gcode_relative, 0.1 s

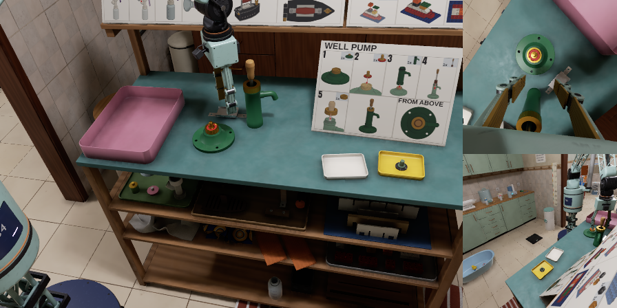R 596 624 125, 0 0 -100, -55 83 0, 82. Base. Camera 981 -469 935, -25 69 -67, 96 25 -11

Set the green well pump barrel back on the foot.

G91 G1 X8.6 Y3.3 Z2.0 A0.0 B0.0 C-1.0 S76.3
